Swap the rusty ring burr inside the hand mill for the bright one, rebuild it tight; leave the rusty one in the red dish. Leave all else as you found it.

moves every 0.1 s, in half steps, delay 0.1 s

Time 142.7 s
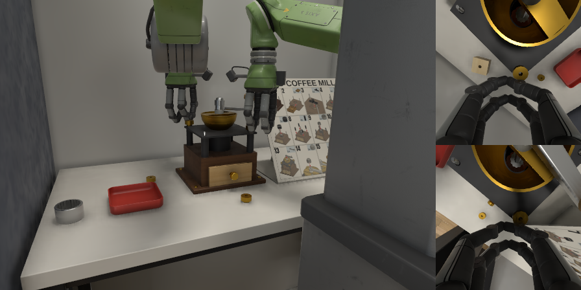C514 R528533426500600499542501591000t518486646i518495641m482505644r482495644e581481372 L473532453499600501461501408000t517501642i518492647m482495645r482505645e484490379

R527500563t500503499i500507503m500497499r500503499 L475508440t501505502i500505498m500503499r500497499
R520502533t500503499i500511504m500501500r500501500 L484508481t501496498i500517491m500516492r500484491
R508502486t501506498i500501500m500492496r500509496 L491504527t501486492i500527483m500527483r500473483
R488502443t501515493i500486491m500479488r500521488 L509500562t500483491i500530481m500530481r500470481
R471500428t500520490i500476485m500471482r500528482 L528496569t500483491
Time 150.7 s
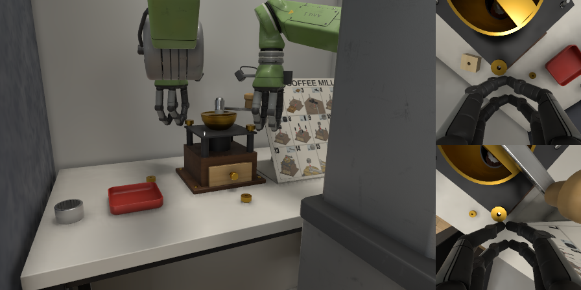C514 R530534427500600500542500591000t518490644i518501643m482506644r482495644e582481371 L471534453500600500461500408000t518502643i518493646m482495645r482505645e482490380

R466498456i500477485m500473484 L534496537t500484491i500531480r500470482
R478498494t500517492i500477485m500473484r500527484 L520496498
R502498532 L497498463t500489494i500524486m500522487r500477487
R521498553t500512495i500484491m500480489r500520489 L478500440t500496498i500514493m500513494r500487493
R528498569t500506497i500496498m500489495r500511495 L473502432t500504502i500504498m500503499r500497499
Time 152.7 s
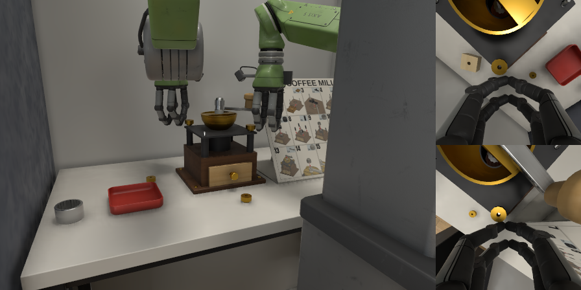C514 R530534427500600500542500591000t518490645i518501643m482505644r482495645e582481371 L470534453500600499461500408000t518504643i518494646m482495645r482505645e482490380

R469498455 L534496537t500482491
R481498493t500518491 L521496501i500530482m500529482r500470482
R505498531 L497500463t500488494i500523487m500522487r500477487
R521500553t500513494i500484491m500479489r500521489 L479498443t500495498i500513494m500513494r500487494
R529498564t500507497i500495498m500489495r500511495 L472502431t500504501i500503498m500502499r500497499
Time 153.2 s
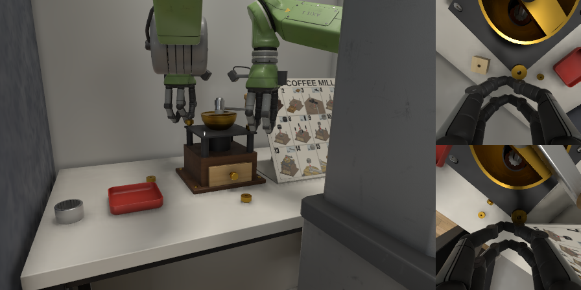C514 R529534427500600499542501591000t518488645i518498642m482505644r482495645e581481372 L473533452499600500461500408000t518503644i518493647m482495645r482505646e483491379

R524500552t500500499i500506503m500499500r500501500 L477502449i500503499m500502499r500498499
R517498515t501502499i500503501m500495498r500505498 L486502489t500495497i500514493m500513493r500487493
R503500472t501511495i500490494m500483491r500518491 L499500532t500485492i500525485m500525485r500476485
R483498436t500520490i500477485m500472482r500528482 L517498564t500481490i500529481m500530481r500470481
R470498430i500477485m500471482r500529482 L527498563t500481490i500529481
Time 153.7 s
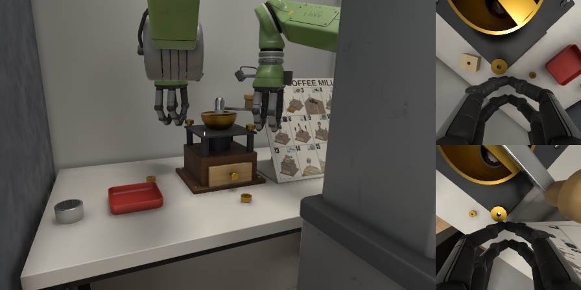C514 R530534427500600500542500591000t518490645i518500643m482505645r482495645e582481371 L471534453500600500461500408000t518505644i518495645m482495645r482505645e482490380

R469498455t500519490i500477485r500528482 L519496538m500529482
R480500495
R502500532t500517491i500480487m500475485r500525484 Lt500487493i500522487m500522488r500477487
R521500553t500509495i500489494m500484492r500516491 Lt500494497i500513494m500513494r500487494
R530498565t500503498i500501500m500494497r500506497 Lt500502500i500502499m500502499r500497499
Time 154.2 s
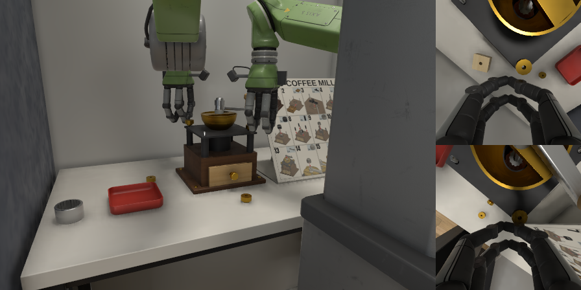C514 R529533426500600499542501591000t518487646i518496642m482505645r482495645e581481372 L473533458500600500461500408000t518504644i518494646m482495645r482505645e483488384

R525500555t500500499i500508503m500500499r500500499 Lt500502500i500502499m500502499r500498499
R517500518t500502499i500503501m500495498r500505497e501490498 Li500502499m500502499
R503500472t500511496i500489494m500483491r500518491 Li500502499
R483498431t500519491i500476485m500472483r500528483
R470498426t500519491i500476485m500472483r500529483
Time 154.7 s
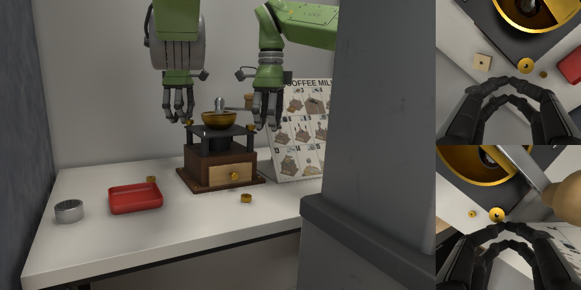C514 R530534428500600500543500591000t518490644i518500643m482505644r482495645e583480371 L473534459500600500461500408000t518507645i518494646m482494646r482507646e483488383

R468498452m500472483r500528483
R480500495
R504500535i500476485m500472483 Li500503499
R523500559t500513493i500483490m500479488r500521488 Lt500499500
R530498565t500506497i500494497m500489495r500511495
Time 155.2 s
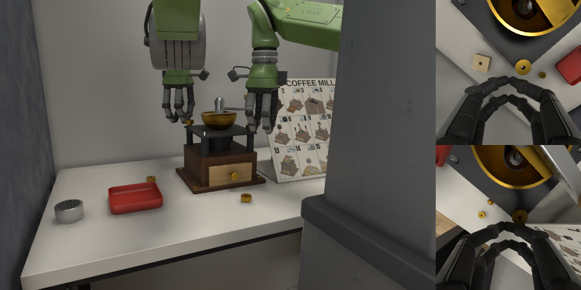C514 R529533427500600499543501591000t518489645i518498642m482505645r482495645e581480372 L473534458500600500461500408000t518507645i518494646m482494646r482507646e483488384

R525500551t500500499i500505502m500499500r500501500 Lt500498500
R516498512t501501499i500502501m500495498r500505498
R501500468t501511495i500489494m500482491r500518490
R482498430t500519490i500477485m500471482r500528482
R474498428t500519490i500477485m500471482r500529482
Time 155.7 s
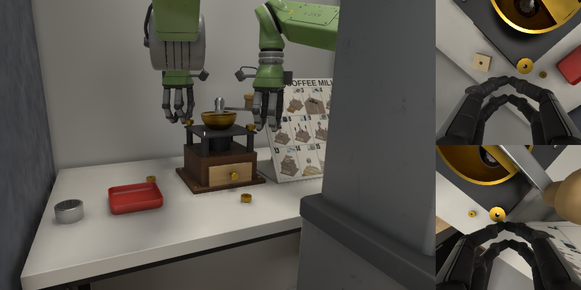C514 R530534427500600500543500591000t518489645i518499643m482505645r482495645e583480371 L473534458500600500461500408000t518507645i518494646m482494646r482507646e483488383

R485498456t500519490
R494500487 Li500504499
Rt500517491i500481487m500475484r500525484
R499500502t500510495i500489494m500484491r500516491
Rt500502499i500499500m500494497r500506497
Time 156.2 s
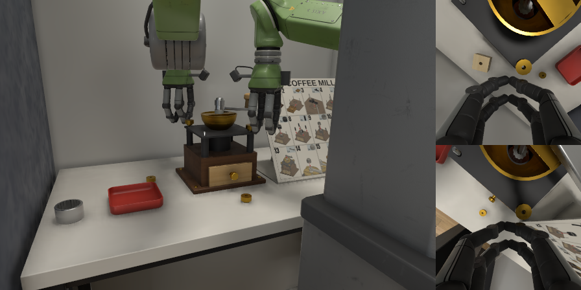C514 R528534422500600500542500591000t518489645i518499643m482505645r482495645e584480370 L473534458500600500461500408000t518507645i518494647m482494646r482507646e483488384

Rt500498500i500505502m500500499r500501499
Rm500500499r500501499
Rr500501499
Rt500508497i500490495m500488494r500512494 Li500504498
Rt500516492i500478487m500477486r500523486
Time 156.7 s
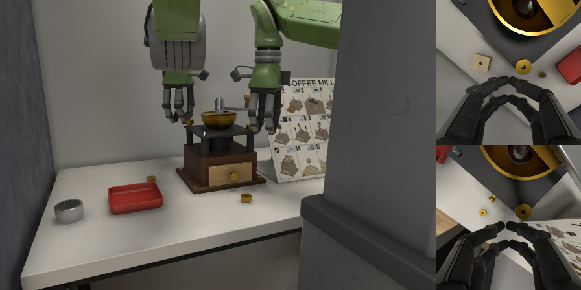C514 R528533422500600500542500591000t518489644i518502644m482506645r482494645e584480369 L473534458500600500461500408000t518507645i518494647m482494646r482507646e483488383

Rt500518491i500476484m500474483r500526483
Rt500510496i500486492m500484491r500516491
Rt500502499i500496498m500494497r500506497
Rt500497501i500504502m500502501r500498501
hold
hold
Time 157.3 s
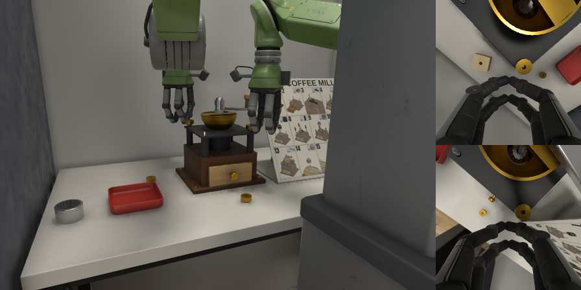C514 R528534422500600500542500591000t518488645i518503644m482507644r482493645e584480369 L473534458500600500461500408000t518507645i518494646m482494646r482507646e483488383

Rt500507497i500491495m500490495r500510495
Rt500515492i500479487m500479487r500521487
Rt500518491i500476484m500476484r500524483
Rt500510496i500486493m500486492r500514492
Rt500502499i500496498m500496498r500504498
Rt500496501i500504502m500504502r500497502
Rr500497502
Rr500498501
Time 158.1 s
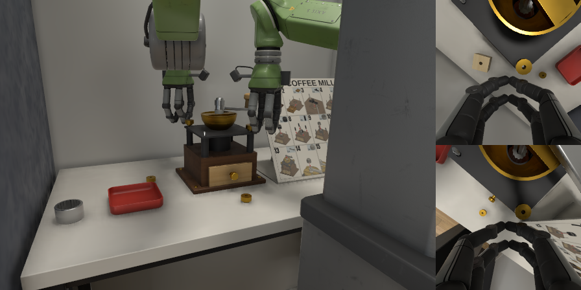C514 R528534422500600500542500591001t518487645i518504644m482508644r482492645e584480369 L473534458500600500461500408000t518507645i518494646m482494646r482507646e483488383

Rt500508497i500490495m500489495r500511494
Rt500517493i500478487m500477487r500523487
Rt500519491i500475484m500474484r500526484
Rt500511495i500485491m500483491r500516491
Rt500503498i500494497m500493497r500506497
Rt500496501i500504501m500502501r500497501
Rm500503501r500497501
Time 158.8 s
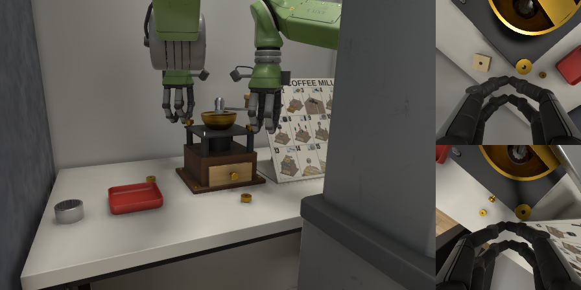C514 R528534422500600500542500591000t518489644i518502644m482506644r482494643e584480369 L473534458500600500461500408000t518507645i518494646m482494646r482507646e483488383

Ri500503501m500502501r500498501
Rt500506498i500492497m500492497r500508497
Rt500515493i500480489m500480489r500520489
Rt500519491i500475484m500474484r500526484
Rt500513493i500481488m500480488r500520488
Rt500506497i500491495m500490495r500510495
Rt500498500i500501500m500499500r500500501
R497500498t500496501i500504502m500503501r500497501
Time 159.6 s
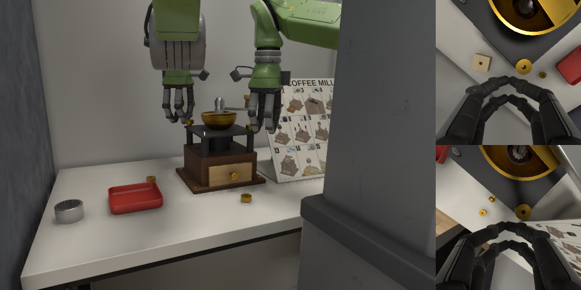C514 R528534422500600500542500591000t518489644i518501643m482506644r482494644e584480369 L473534458500600500461500408000t518507645i518494646m482494646r482507646e483488383

R486498496i500504502m500503501r500497501
R485498505t500501500i500501500m500499499r500501499
R503498530t500510496i500487493m500485493r500514493
R523500551t500518491i500475484m500474485r500526485
R530500565i500482488m500477486r500524486
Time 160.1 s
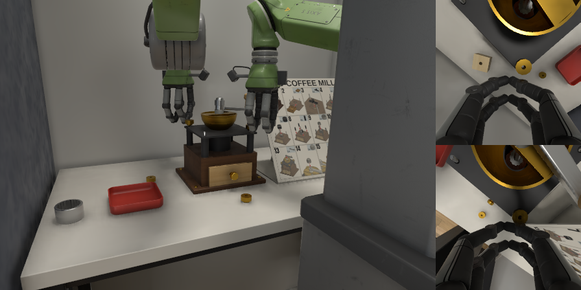C514 R529533427500600500542501591000t518488645i518498641m482505643r482495643e582480372 L473533458500600500461500408000t518507645i518494646m482494646r482507646e483488383

R525500555t500511495i500492495m500486493r500514493
R516498517t500507497i500496498m500491496r500510496
R503500472t500515493i500484491m500479489r500521489
R485500432t500519490i500479486m500474484r500526484
R475498426t500519491i500478486m500473484r500527484
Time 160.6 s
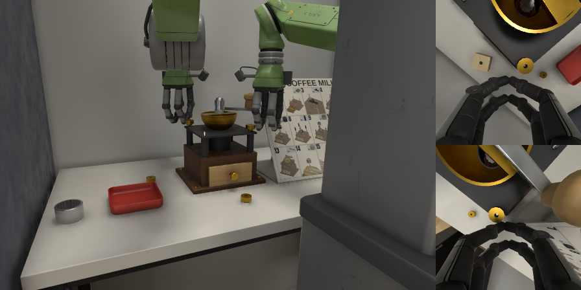C514 R531534428500600500543500591000t518489644i518499642m482505643r482495643e583480371 L473534458500600500461500408000t518507645i518494646m482494646r482507646e483488383

R483498452
Rr500527484
Rt500517492i500480488m500475486r500525486
Rt500510495i500489494m500484492r500516492
Rt500502499i500498500m500494498r500506498
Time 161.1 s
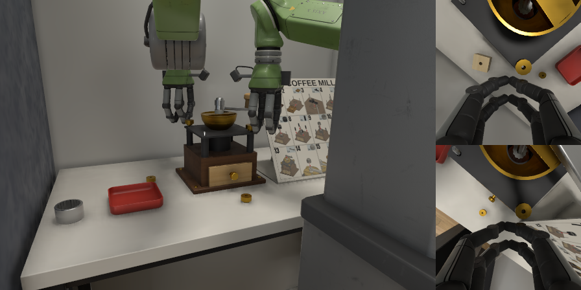C514 R528534422500600500542500591000t518490645i518500642m482505644r482495644e584480369 L473534458500600500461500408000t518507645i518494646m482494646r482507646e483488384

Rt500498500i500504502m500500501r500499500
Rt500498500i500504502
Rm500500499
Rt500507497i500492496m500489494r500511494
Rt500516493i500480488m500479487r500522487
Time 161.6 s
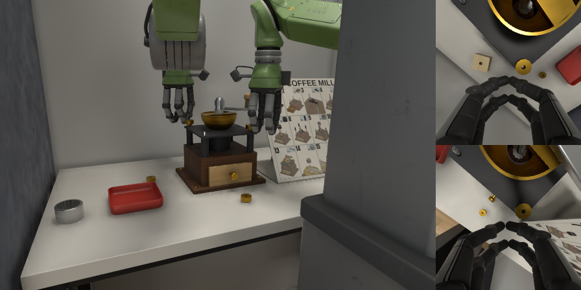C514 R528534422500600500542500591000t518488644i518502644m482506645r482494644e584480369 L473533458500600500461500408000t518507645i518494646m482494646r482507646e483488383

Rt500519491i500475484m500474483r500526483
Rt500514493i500481488m500479487r500521487
Rt500506497i500490495m500489494r500511494
Rt500499500i500501500m500499499r500501499
Rt500496501i500504502m500503501r500498501
Rr500498501
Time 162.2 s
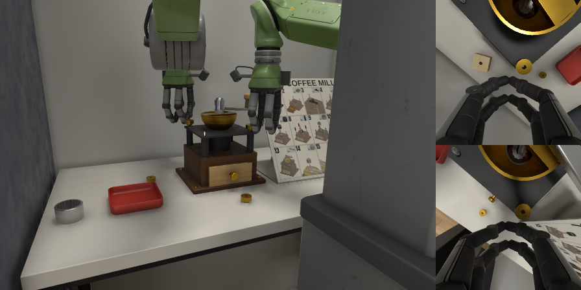C514 R528534422500600500542500591000t518489644i518502644m482506644r482494644e584480369 L473534458500600500461500408000t518507645i518494646m482494646r482507646e483488383

Rt500501499i500498499m500497499r500502499
Rt500511495i500485492m500484492r500516492
Rt500519491i500475484m500474484r500526484
Rm500476485r500524485
Rt500509496i500487493m500486492r500514492
Rt500501499i500497498m500496498r500504498
Rt500496501i500504502m500503501r500497501
Rt500496501i500504502m500503501r500497501 L499498497i500503499
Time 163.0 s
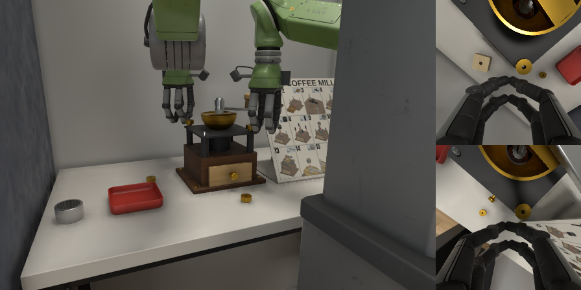C514 R528534422500600500542500591000t518489644i518502643m482506644r482494643e584480369 L473534458500600500461500408000t518507645i518494646m482494646r482507646e483488383

R505494508t500494501i500508502m500507502r500493502 L494496487t500503500i500498499m500498499r500501499
R513490517t500491501i500515502m500513502r500486502 L489492477t500511501i500489501m500488501r500512501
R514492523t500488501i500520502m500518502r500481502 L489492472t500517501i500482501m500481501r500519501
R509498520t500491501i500517501 L492494474t500514501i500483501r500517501
R496498518t500496501i500509501r500492501 L505498480i500490500r500510500
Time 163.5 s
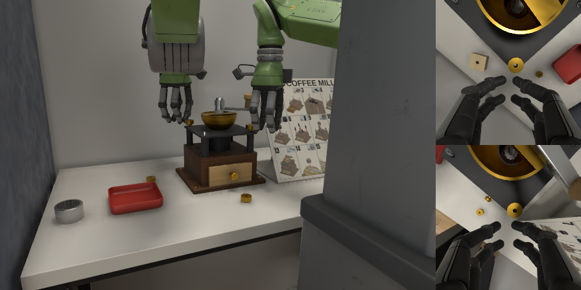C514 R530532426500600499542501591027t518476646i518520647m482522646r482478646e583479370 L471532454500600500461500408023t518520646i518482647m482480646r482520647e483490380

R484498514i500503500m500502500r500498500 L517500484r500503500
R477498511t500501500 L524500487m500499500
R476500509501504498500m500499500r500501500 L525500490500504500500
R481500500500530500500r500501500 L521498496500532500500m500501500
R488498493502562501500m500498500 L515498502500564500500t500499500r500499500
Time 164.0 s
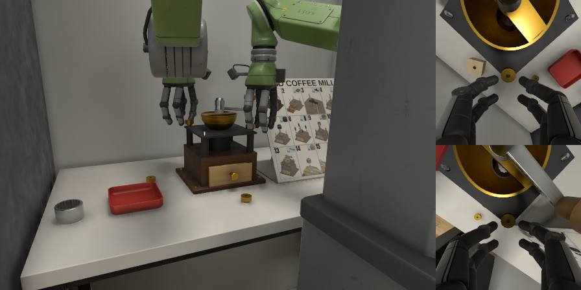C514 R526532429501600500545500589034t518475646i518525647m482526647r482474646e579480375 L476533451500600500458500409034t518525647i518475647m482474646r482525647e485491377

R490498489502582501500t500501500i500499500r500501500 L510498506500584500500i500501499
R487498490500586500500r500501500 L512498507500590500500m500501500
R486498492500586500500m500499500r500502500 L514498504500590500500
R487500494500582500500r500501500 L515500502500586500500
R491500495500556500500 L509498501500558500500
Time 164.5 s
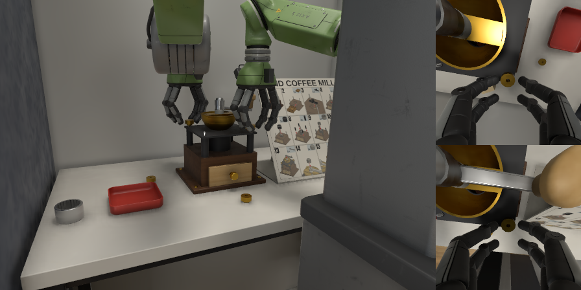C514 R523532428500600500593500538032t518476646i518524647m482524647r482476646e578484376 L479532453500600500408500461032t518524647i518476646m482476646r482524647e486489378

L505498499500524500500
R499498497500504500500 L501498498
R501498498
Rt500501500i500497500m500498500r500502500 Lt500498500i500501500m500502500r500498500
Rt500504500i500495500m500495500r500504500 L499498497500500500500t500495500i500504500m500505500r500495500
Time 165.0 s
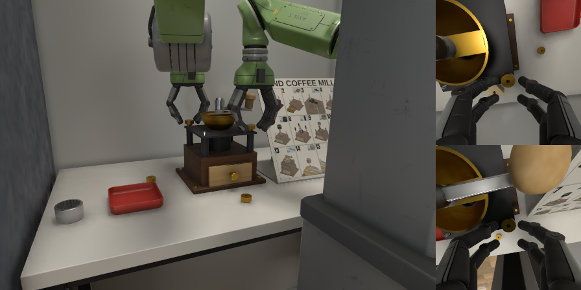C514 R522532427500600500598500521032t518476646i518524647m482524646r482476646e577485376 L480532453500600500402500479031t518524647i518476646m482476646r482524646e486489378

Ri500495500r500504500
Rt500504500i500495500m500495500r500504500 Lt500495500i500504500m500505500r500495500
Rt500504500i500496500m500496500r500504500 L501500498i500504500m500504500r500496500
Rt500501500i500497499m500498500r500502500 Lt500499499i500502499m500502499r500498499
Rt500505498i500490496m500492497r500508497 Lt500494498i500508497m500508497r500492497
